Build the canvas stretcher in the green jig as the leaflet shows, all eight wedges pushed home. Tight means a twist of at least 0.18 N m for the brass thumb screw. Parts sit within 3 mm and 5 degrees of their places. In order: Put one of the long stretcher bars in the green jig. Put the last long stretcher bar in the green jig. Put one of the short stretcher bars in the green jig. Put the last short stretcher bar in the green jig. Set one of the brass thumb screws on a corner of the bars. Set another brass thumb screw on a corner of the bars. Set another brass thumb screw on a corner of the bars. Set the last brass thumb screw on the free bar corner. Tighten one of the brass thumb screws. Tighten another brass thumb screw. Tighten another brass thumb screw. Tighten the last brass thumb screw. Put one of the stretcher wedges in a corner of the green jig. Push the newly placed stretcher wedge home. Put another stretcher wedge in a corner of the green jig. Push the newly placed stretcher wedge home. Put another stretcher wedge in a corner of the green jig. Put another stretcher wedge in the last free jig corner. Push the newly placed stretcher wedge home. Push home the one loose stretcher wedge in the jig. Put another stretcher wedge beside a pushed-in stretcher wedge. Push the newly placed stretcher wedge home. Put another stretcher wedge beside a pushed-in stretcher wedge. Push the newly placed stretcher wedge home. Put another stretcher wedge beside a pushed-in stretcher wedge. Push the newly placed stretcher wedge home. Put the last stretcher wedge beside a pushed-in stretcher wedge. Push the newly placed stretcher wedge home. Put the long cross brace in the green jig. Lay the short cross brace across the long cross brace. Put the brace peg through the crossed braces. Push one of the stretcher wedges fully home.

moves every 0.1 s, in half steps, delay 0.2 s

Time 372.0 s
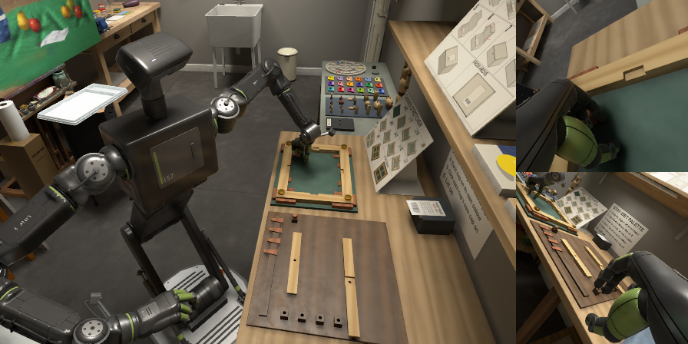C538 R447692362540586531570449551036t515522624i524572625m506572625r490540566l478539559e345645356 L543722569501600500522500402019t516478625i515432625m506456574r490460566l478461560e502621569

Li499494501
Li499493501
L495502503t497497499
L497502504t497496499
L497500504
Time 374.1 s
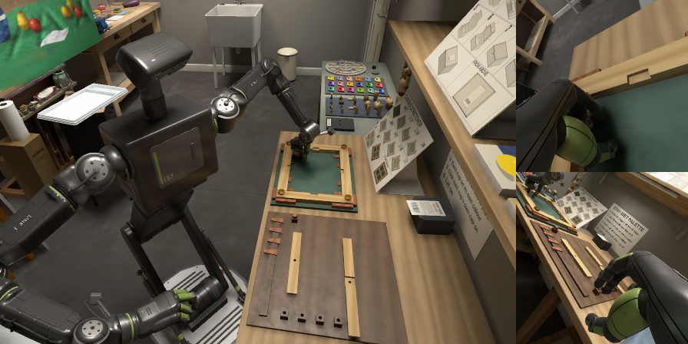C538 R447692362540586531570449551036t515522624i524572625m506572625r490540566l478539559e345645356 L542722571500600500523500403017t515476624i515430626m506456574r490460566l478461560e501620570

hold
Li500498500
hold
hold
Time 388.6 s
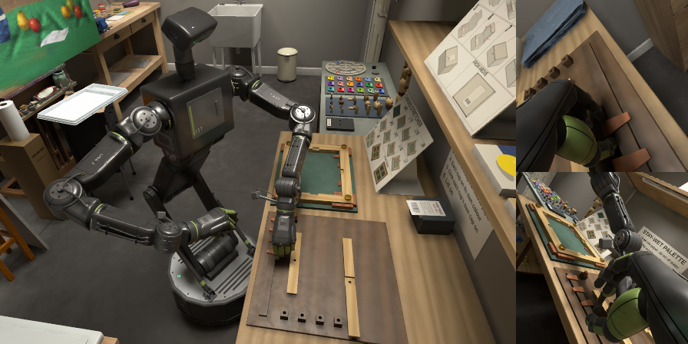C538 R467692431537586535564449557036t515522624i524572625m506572625r490540566l478539559e367645416 L510723433501600500515500599013t515472624i515433625m506456574r490460566l478461560e533649526

Lt500497500i500504500
Lt500499500i500501500
Lt500497499i501503499m500500498r500500498l501499498
Lm500500497r500500497l501500497
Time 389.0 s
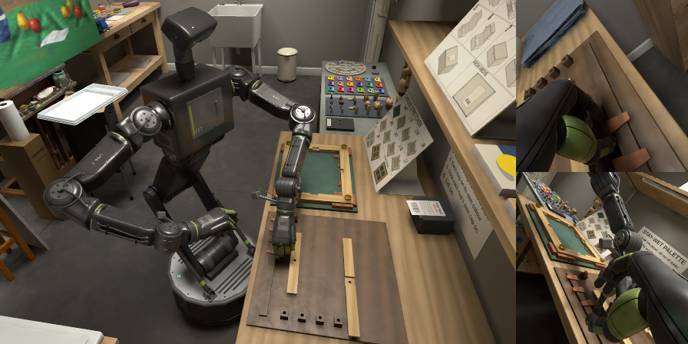C538 R467692431537586535564449557036t515522624i524572625m506572625r490540566l478539559e367645416 L510723433501600500515500599010t515470624i515435625m506456574r490460566l478461560e533649526

Lt500496499i500505499m500500497
Lt500496499m500500497r500500497l500500498
Lm500500497r500499498l500499498
hold
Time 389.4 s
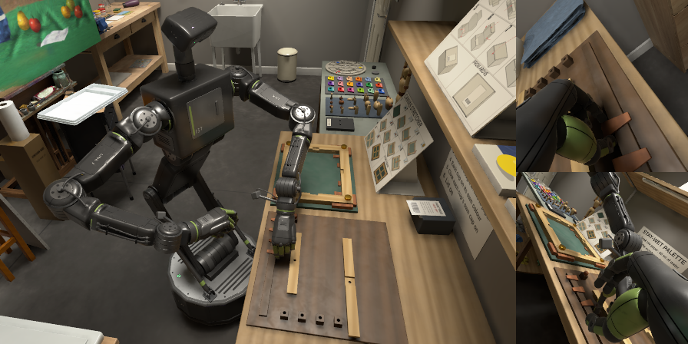C538 R467692431537586535564449557036t515522624i524572625m506572625r490540566l478539559e367645416 L510723433501600500515500599009t515470624i515436625m507456571r490460563l479461557e533649526

Lr500499499l500499499
L500496502
L500492502
L499488504
L499484504
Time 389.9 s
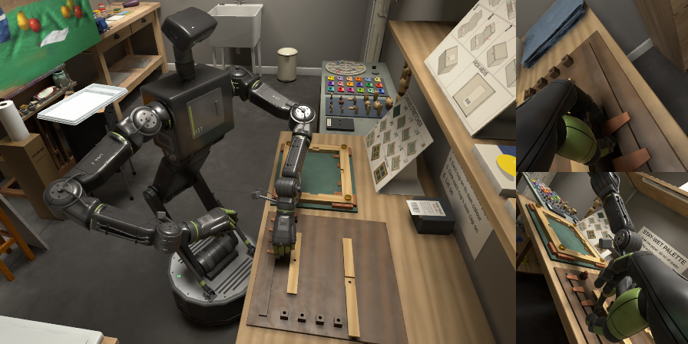C538 R467692431537586535564449557036t515522624i524572625m506572625r490540566l478539559e367645416 L510723433501600500515500599009t515470624i515436625m507456569r490459561l479460555e533649526

L500486502
hold
hold
hold
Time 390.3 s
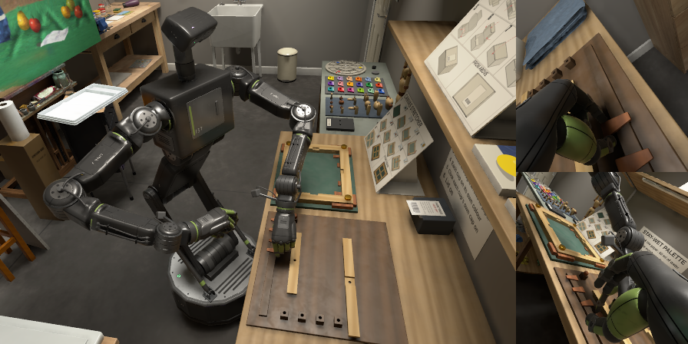C538 R467692431537586535564449557036t515522624i524572625m506572625r490540566l478539559e367645416 L510720433501600500515500599009t515470624i515436625m507456569r490459561l479460555e533648526

L518482499500496500500
L539468499500490500500
L559456501500480500500
L567454513500472500500
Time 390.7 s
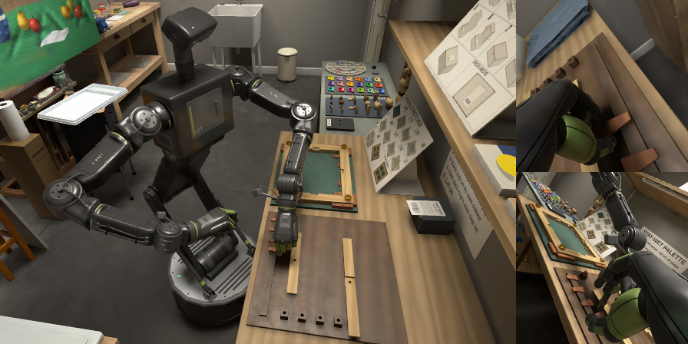C538 R467692431537586535564449557036t515522624i524572625m506572625r490540566l478539559e367645416 L514717432501600500511500599009t515470624i515436625m507456569r490459561l479460555e534646527

L566462547500462500500
L559480587500452500500e543478572
L554492608500446498500e542484586
L549496615502444498500
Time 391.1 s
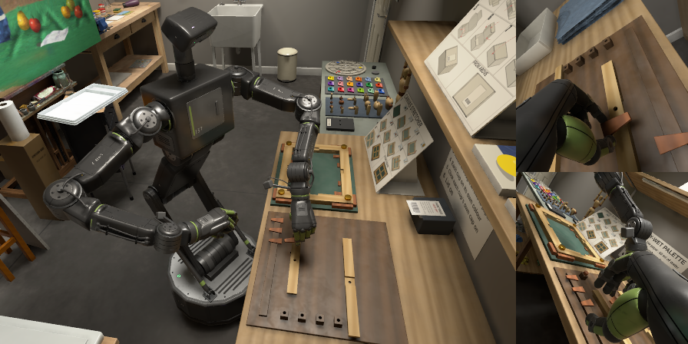C538 R467692431537586535564449557036t515522624i524572625m506572625r490540566l478539559e367645416 L528710442501600501484500599009t515470624i515436625m507456569r490459561l479460555e542641537

L540498618502442500500
L530500620502440500500
L517500623502438498500e512508576
L506500625502440498500e507504569
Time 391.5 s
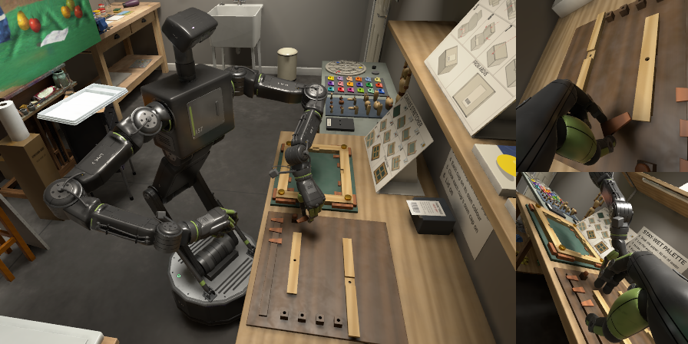C538 R467692431537586535564449557036t515522624i524572625m506572625r490540566l478539559e366645416 L537709467501600501444500583009t515470624i515436625m507456569r490459561l479460555e548642557

L494500625502442498500
L484502625504444501500
L475502619504448501500
L472504615504454499500e496512544
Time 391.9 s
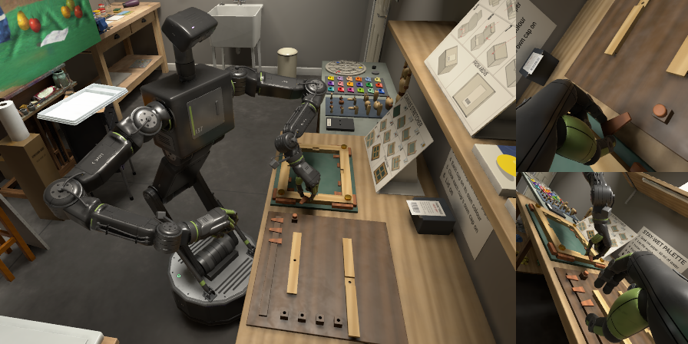C538 R467692431537586535564449557036t515522624i524572625m506572625r490540566l478539559e366645416 L537709493502600502414500551009t515470624i515436625m507456569r490459561l479460555e549644572

L475510599502462498500
L479518579502470500500
L484532552504484501500
L493540527
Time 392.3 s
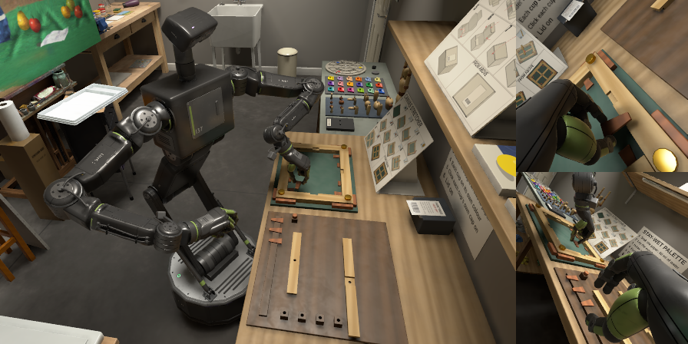C538 R467692432537586535564449557036t515522624i524572625m506572625r490540566l478539559e367645416 L532711514502600502403501524009t515470624i515436625m507456569r490459561l479460555e547647582

L498532512
L499516506
L498506502500500500500
hold
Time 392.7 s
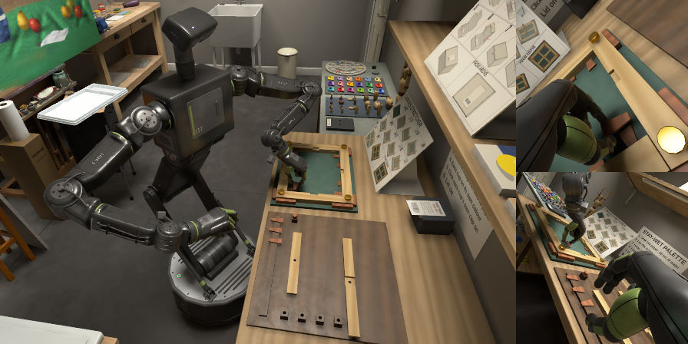C538 R468692431537586535564449557036t515522624i524572625m506572625r490540566l478539559e367645416 L531718518502600504402501522009t515470624i515436625m507456569r490459561l479460555e546650583

hold
hold
L498504502
L496508499
L496508499
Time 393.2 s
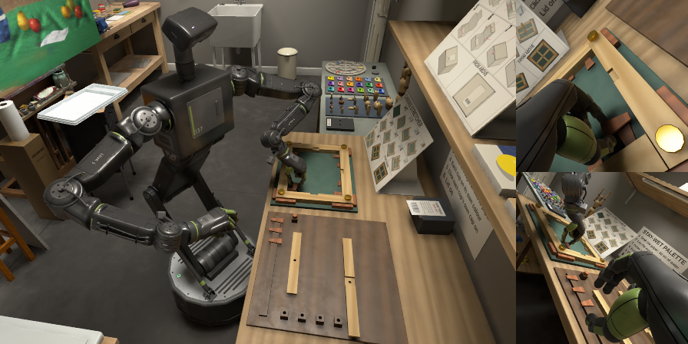C538 R467692432537586535564449557036t515522624i524572625m506572625r490540566l478539559e367645416 L531719518502600504402501522009t515470624i515436625m507456569r490459561l479460555e546651583

hold
L500500500
hold
hold
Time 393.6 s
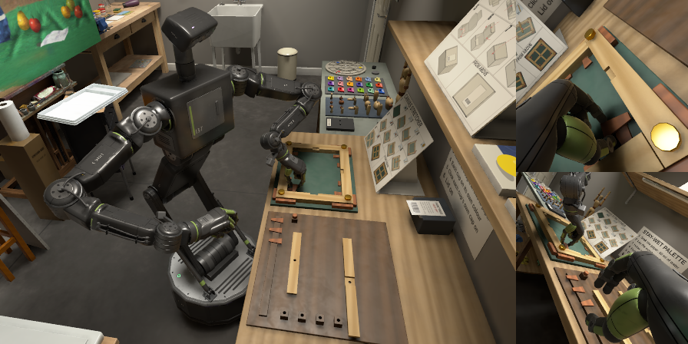C538 R467692431537586535564449557036t515522624i524572625m506572625r490540566l478539559e367645416 L530720517502600504402501522009t515470624i515436625m507456569r490459561l479460555e546652582

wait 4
L500500502
hold
hold
hold
L498498500
L496498497t501496499
L497498495500498500500
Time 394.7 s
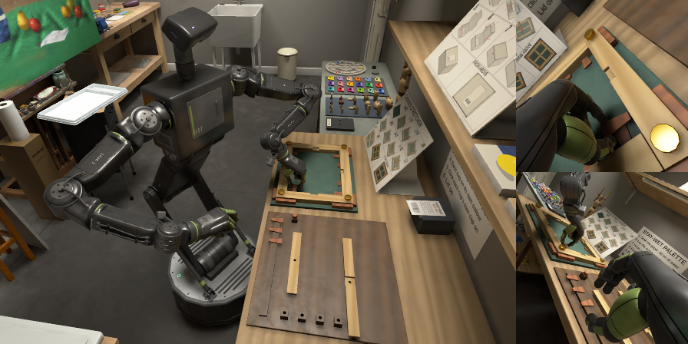C538 R467692431537586535564449557036t515522624i524572625m506572625r490540566l478539559e367645416 L531720517502600504402501522009t515470624i515436625m507456569r490459561l479460555e546652582

L499498496e502496488
L499500494
L498498491
L498498491
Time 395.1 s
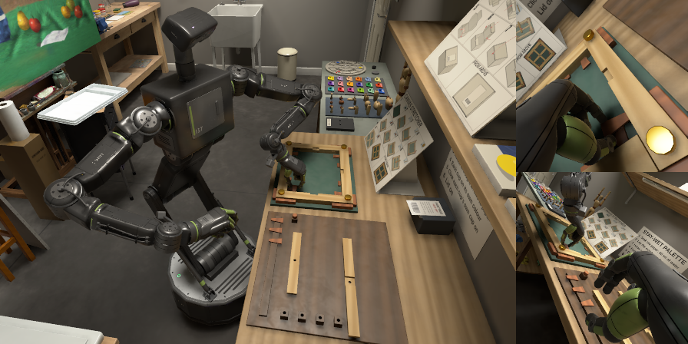C538 R467692431537586535564449557036t515522624i524572625m506572625r490540566l478539559e367645416 L530720516501600504402501521009t516470624i515436625m507456569r490459561l479460555e546652579

L500498492
hold
hold
hold
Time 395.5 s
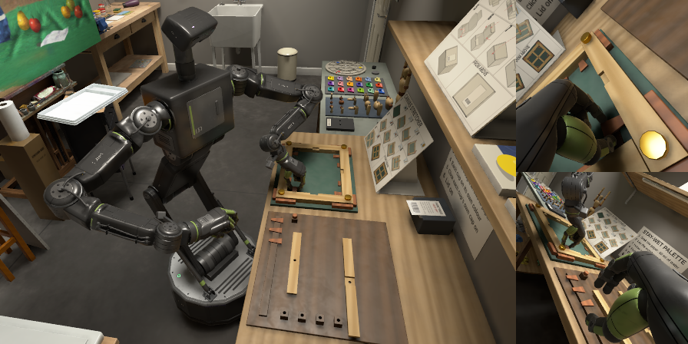C538 R467692431537586535564449557036t515522624i524572625m506572625r490540566l478539559e367645416 L530720513501600504402501521009t515470624i515436625m507456569r490459561l479460555e546653577

Lt500498500i500502500
Lt499500500i500501500
L502498500t500502500i500498500
L504498503t500504500i500496500
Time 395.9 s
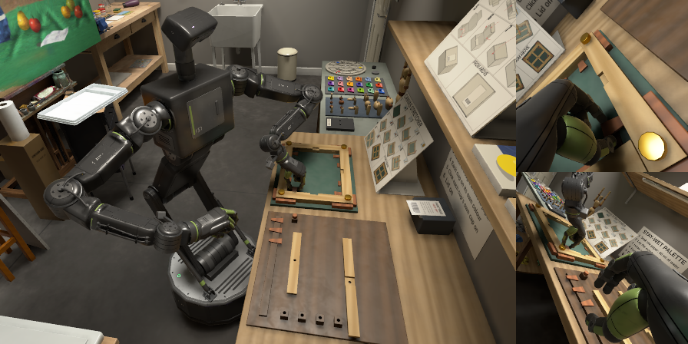C538 R467692431537586535564449557036t515522624i524572625m506572625r490540566l478539559e367645416 L530720513501600504402501521010t515471624i515436626m507456569r490459561l479460555e546653577

L505498507i500496500
L504498513t500503500i500497500m500500501r500500501l500500501
L510498520496500501500t500502500i500498500m500500502r500500502l500500502
L520498524493500503500r500501503
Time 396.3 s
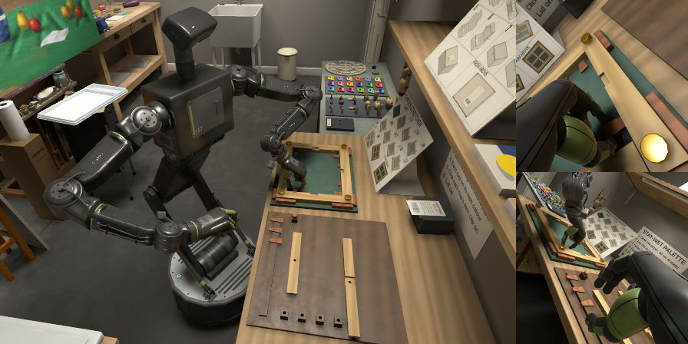C538 R467692431537586535564449557036t515522624i524572625m506572625r490540566l478539559e367645416 L531720514501600504402501521015t515474624i515432626m507456569r490459561l478460555e546652579

L528500516t500501500m500500502r500501503l500500502
L528500503498500500500m500500502r500500502
L519498498m500500502r500500502
L506498499m500500502l500501501
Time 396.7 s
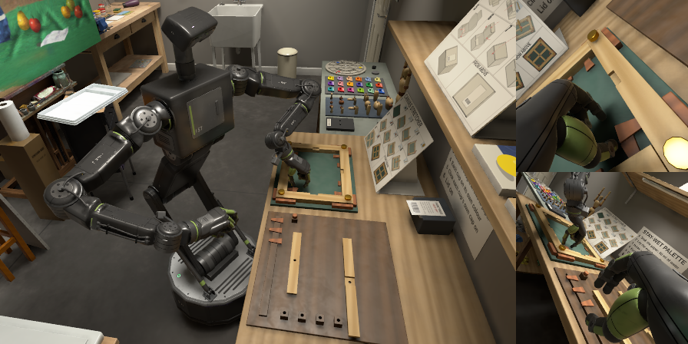C538 R467692432537586535564449557036t515522624i524572625m506572625r490540566l478539559e367645416 L536720517501600501402500521017t515476624i515430626m507456571r490460564l478460558e546650586

Lm499500502
hold
Lm500500501l501500501
hold
hold
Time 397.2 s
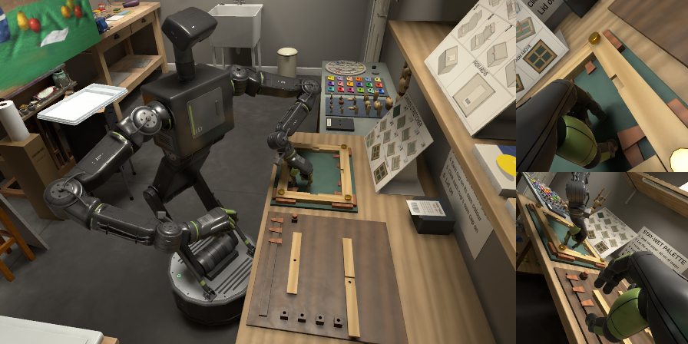C538 R467692432537586535564449557036t515522624i524572625m506572625r490540566l478539559e367645416 L537720517501600501402500521017t515476624i515430626m506457574r490460566l479461559e546650586

L498500502
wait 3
L496498499
L495496495
L495496495
L497498495
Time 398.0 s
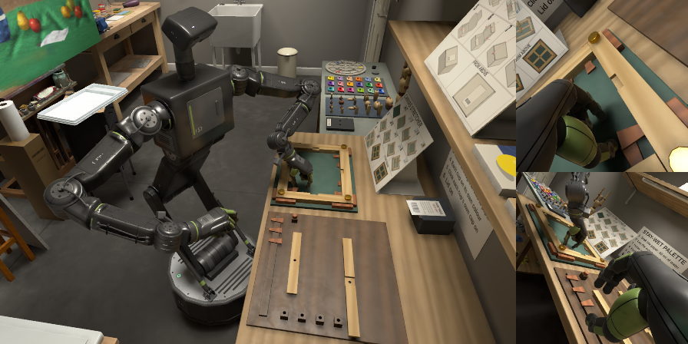C538 R468692432537586535564449557036t515522624i524572625m506572625r490540566l478539559e367645416 L536720516501600501402500521017t515476624i515430626m507457574r490460566l479461560e546650585

L494498497
L492498498
L492498498e503498493
L493496497e504496489
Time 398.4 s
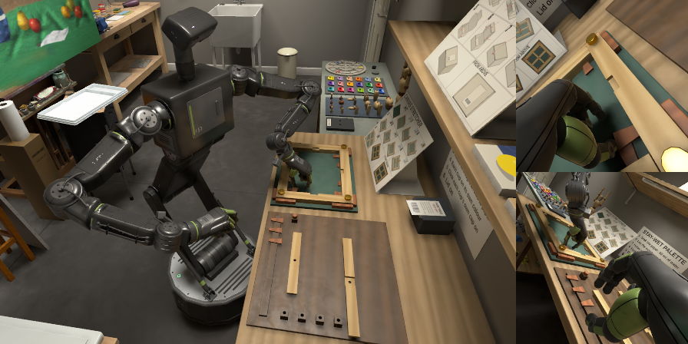C538 R468692432537586535564449557036t515522624i524572625m506572625r490540566l478539559e367645416 L535720515501600501402500521017t515476624i515430626m507457574r490460566l479461560e546651584

L494496497
L496498497
L498498498
hold
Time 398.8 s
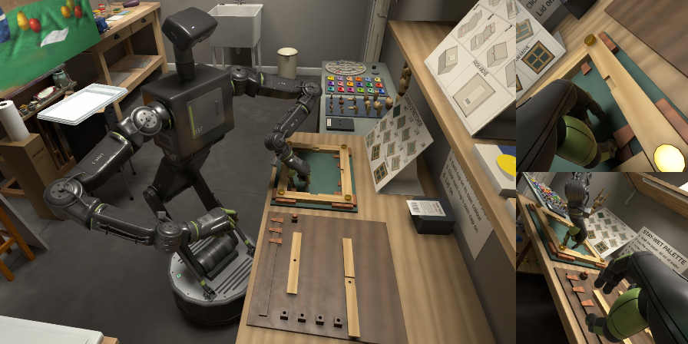C538 R467692431537586535564449557036t515522624i524572625m506572625r490540566l478539559e367645416 L534720514501600501402500521017t515476624i515430626m507457574r490460566l479461560e546650582

Lt501501500
hold
hold
hold
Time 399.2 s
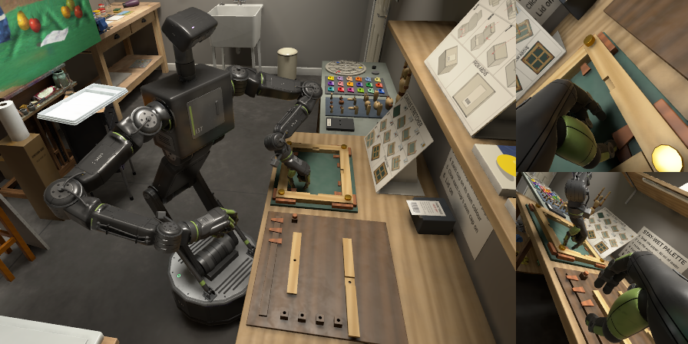C538 R468692432537586535564449557036t515522624i524572625m506572625r490540566l478539559e367645416 L534720514501600501402500521018t514476624i515430626m507457574r490460566l479461560e546650582

L499498506
L500494508t502500501
L502484509
L503474507t500499500
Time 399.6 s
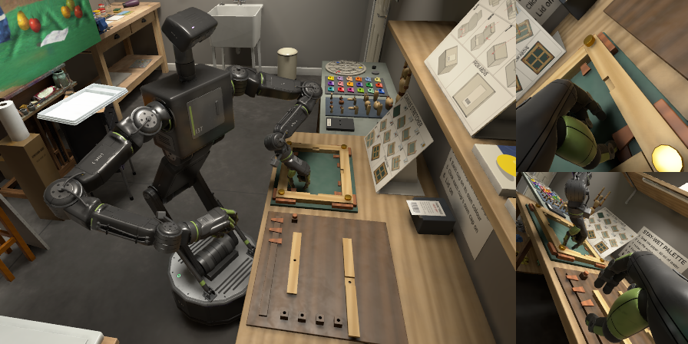C538 R468692431537586535564449557036t515522624i524572625m506572625r490540566l478539559e367645416 L534720514501600501402500521018t515477624i515430626m507457574r490460566l479461560e546650582

L500468500500502500500
L496464489500506500500
L486468467500520500500
L478478445500536500500e509484465
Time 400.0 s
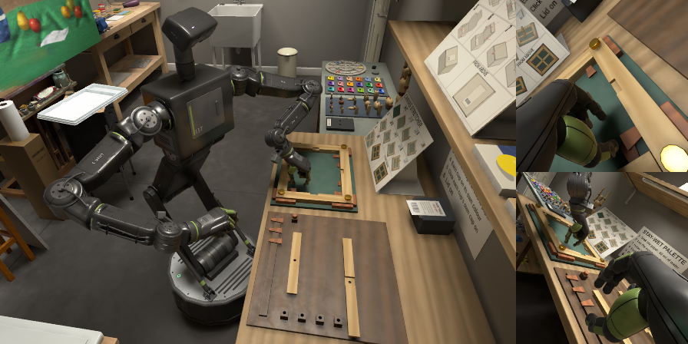C538 R467692432537586535564449557036t515522624i524572625m506572625r490540566l478539559e367645416 L534714514501600501402500522018t515476625i515430626m507457574r490460566l479461560e547647583

L473488430500550500500e508486459
L470494423498558500500e504488458
L470498425498560500500
L471498427498560500500
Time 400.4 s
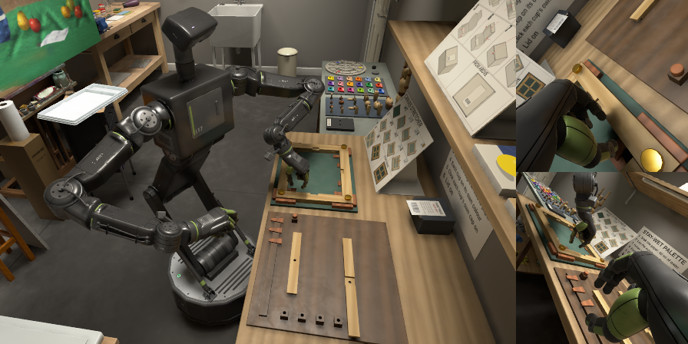C538 R468692431537586535564449557036t515522624i524572625m506572625r490540566l478539559e367645416 L529710501501600501413500550017t515476624i515430626m507457574r490460566l479461560e548645575

L473498430500560500500
L473498430500562500500e503480462
L473498430498562502500e502476460
L473498430498560502500e499476453
